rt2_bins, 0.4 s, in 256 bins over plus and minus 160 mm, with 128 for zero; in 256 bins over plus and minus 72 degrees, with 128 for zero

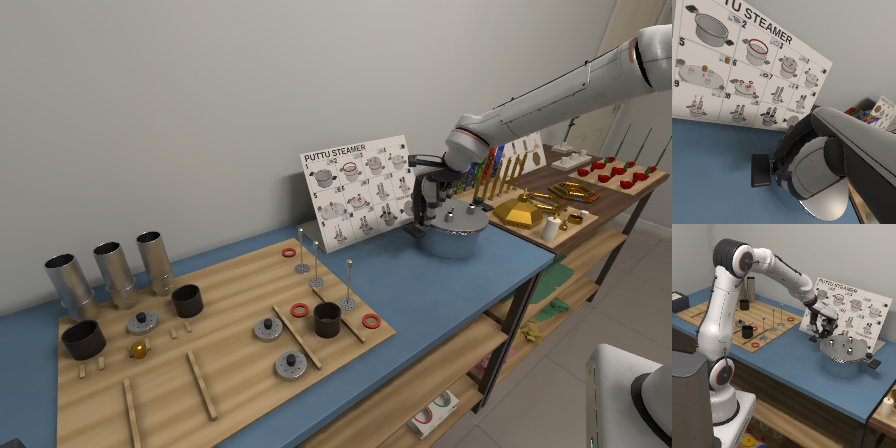R 604 -276 131, 0 1 -100, 58 -82 -1, 14, tips 14 49 175, 34 83 177, 9 86 178, -14 59 81, -31 59 73. Base. Camera 383 532 571, 46 -73 -50, -84 -54 2

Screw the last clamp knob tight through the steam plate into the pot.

0 128 128 129 128 127 114 255 131 129 127 128 128 128 128 128 128 127 129 127 128 129 127 128 128 128
